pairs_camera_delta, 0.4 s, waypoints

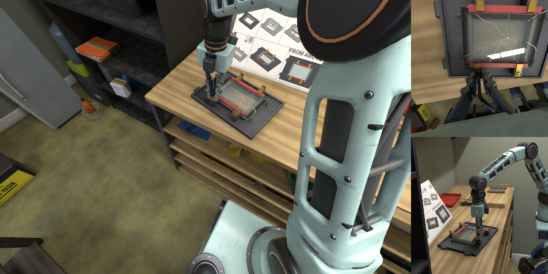R 30 -161 625, 1 53 85, 89 38 -25, 15. Base. Head 30 58. Camera 1392, 0 -53 -85

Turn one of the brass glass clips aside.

position x=+3 y=+1 z=+1 rotation rx=+0.1 ry=-12.8 rz=-20.1 grip=-15 | base forward=+0 left=+0 turn_left=+0.0
